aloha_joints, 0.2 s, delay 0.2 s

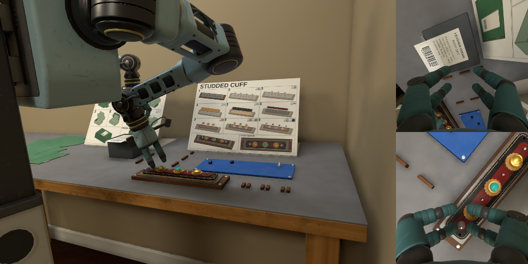R joints 80 -3 -115 108 -119 87 58, 300 36 33, 30 -16 -94, -49 -87 0, 13, tips 19 -14 109, 19 14 109, -19 15 109, -19 -15 109. L joints 84 75 -93 121 -96 84 48, 397 294 140, 0 0 -100, 100 2 0, 40, tips 19 28 131, 19 -28 131, -19 -28 131, -19 28 131. Torso joints 722. Base. Camera -164 -610 293, 69 70 -20, 70 -71 -6
[1.466, 1.309, -1.617, 2.120, -1.672, 1.460, 0.836, 0.36, 0.019, 0.028, 0.131, 0.019, -0.028, 0.131, -0.019, -0.028, 0.131, -0.019, 0.028, 0.131, 1.398, -0.057, -2.011, 1.890, -2.083, 1.519, 1.017, 0.11, 0.019, -0.014, 0.109, 0.019, 0.014, 0.109, -0.019, 0.015, 0.109, -0.019, -0.015, 0.109, 0.722, 0.000, 0.000, 0.000]

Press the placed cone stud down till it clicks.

[1.466, 1.309, -1.617, 2.120, -1.672, 1.460, 0.836, 0.36, 0.019, 0.028, 0.131, 0.019, -0.028, 0.131, -0.019, -0.028, 0.131, -0.019, 0.028, 0.131, 1.412, -0.053, -1.993, 1.904, -2.067, 1.533, 1.016, 0.11, 0.019, -0.014, 0.109, 0.019, 0.014, 0.109, -0.019, 0.015, 0.109, -0.019, -0.015, 0.109, 0.722, 0.000, 0.000, 0.000]
